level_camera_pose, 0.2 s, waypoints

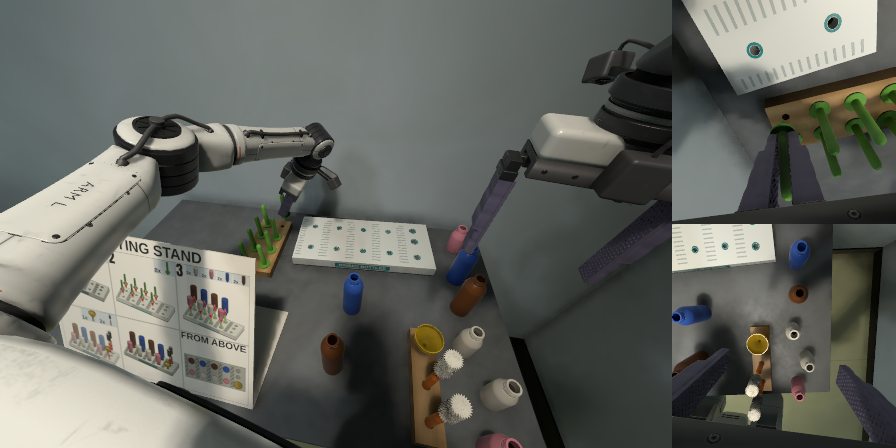R 251 248 196, 0 100 0, 94 0 -35, 128. L -155 469 544, -43 89 13, -28 0 -96, 12. Base. Head 20 44. Camera 560, 0 70 72, 100 0 0
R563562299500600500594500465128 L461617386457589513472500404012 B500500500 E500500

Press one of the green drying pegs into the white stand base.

L471610385459589519459500409000
